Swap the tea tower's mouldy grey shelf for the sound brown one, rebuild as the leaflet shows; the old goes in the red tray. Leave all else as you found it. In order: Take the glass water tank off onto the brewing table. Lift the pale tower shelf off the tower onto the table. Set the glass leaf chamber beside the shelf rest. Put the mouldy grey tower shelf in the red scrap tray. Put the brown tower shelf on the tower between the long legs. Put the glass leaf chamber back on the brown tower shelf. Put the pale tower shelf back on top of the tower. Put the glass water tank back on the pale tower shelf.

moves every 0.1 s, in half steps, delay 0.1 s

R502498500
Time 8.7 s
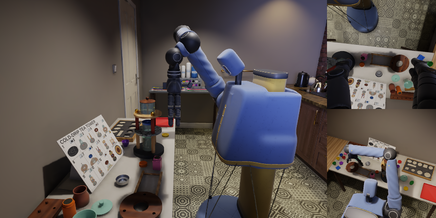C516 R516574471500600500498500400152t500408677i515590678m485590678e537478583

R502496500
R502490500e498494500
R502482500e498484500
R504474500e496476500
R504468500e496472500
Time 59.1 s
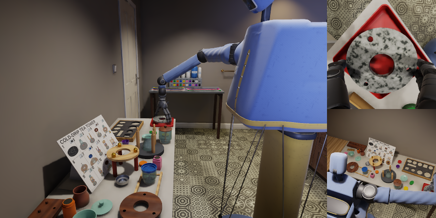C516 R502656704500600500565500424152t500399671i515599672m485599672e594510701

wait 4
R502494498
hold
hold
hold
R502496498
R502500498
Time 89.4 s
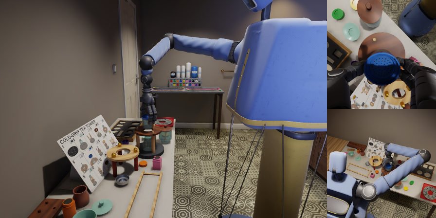C516 R479610561500600500555500417068t500453677i515545678m485544678e518482653

hold
hold
hold
R502498498
R502502498
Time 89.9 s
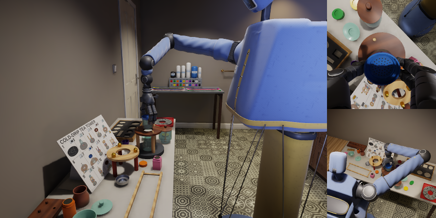C516 R478610561500600500556500417068t500453677i515545678m485544678e518482653

R502506498
R502508498
R502508498
R502506498
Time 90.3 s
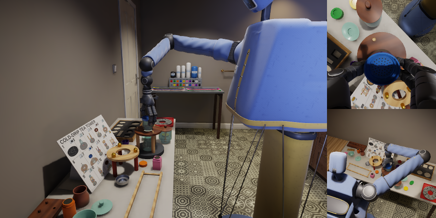C516 R479612561500600500556500417068t500453677i515545678m485544678e518484653

R502506498
R502508498
R502508498
R502508498
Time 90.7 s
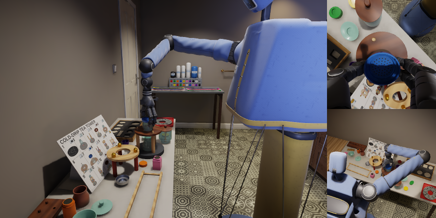C516 R479615561500600500556500417068t500453677i515545678m485544678e517485652

R502508498
R502508498
R500506498
R500506498
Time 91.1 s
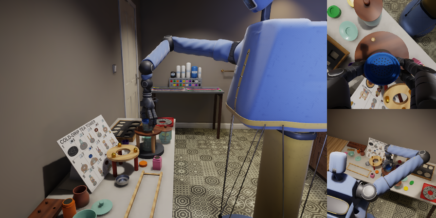C516 R478617561500600500556500417068t500453677i515545678m485544678e517487652

R502506496
R502504496
R502502498
R502504498
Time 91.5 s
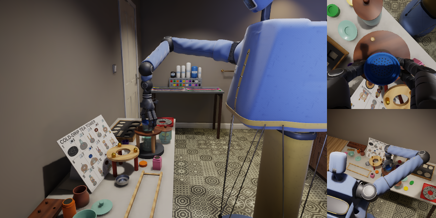C516 R478619561500600500556500417068t500453677i515545678m485544678e517488652

R502506498
R502496498
hold
hold
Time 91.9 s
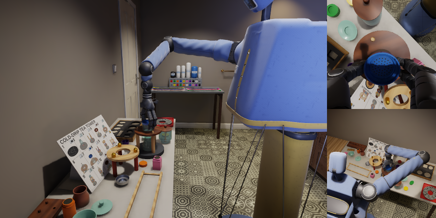C516 R478619561500600500556500417068t500453677i515545678m485544678e517488652

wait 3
R502498498t500514498i500488499m500489499
Rt500505500i500496500m500496500
Rt500499500i500501500m500501500
Rt500498500i500502500m500502500
Rt500497500i500503500m500503500
Rt500496500i500504500m500504500
Rt500488500i500512500m500513500
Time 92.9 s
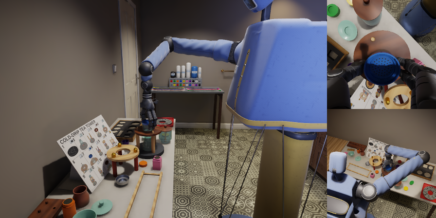C516 R478619561500600500556500417076t500450677i515548678m485547678e517488652

Rt500490500
Ri500508500
hold
Rm500501500
